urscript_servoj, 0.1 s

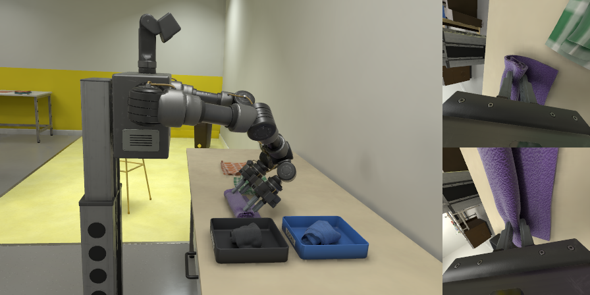R joints 85 -13 -141 53 -70 62 -125, 435 -67 853, -68 -6 -73, 73 6 -68, 16. L joints 87 5 -130 71 -66 50 67, 420 130 854, -68 -5 -73, 73 5 -68, 17. Torso joints 778. Base. Camera 159 -1328 1385, 12 97 -22, 99 -12 5
servoj([1.4918, -0.2221, -2.4533, 0.9335, -1.2185, 1.0887, -2.1804]) # right
rq_move(218) # right
servoj([1.5144, 0.0830, -2.2746, 1.2390, -1.1495, 0.8761, 1.1633]) # left
rq_move(216) # left
set_torso([0.778])
set_base([0.000, 0.000, 0.0000])

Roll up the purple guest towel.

servoj([1.5007, -0.2259, -2.4680, 0.9282, -1.2132, 1.1106, -2.1866]) # right
rq_move(176) # right
servoj([1.5209, 0.0808, -2.2768, 1.2362, -1.1542, 0.8829, 1.1608]) # left
rq_move(177) # left
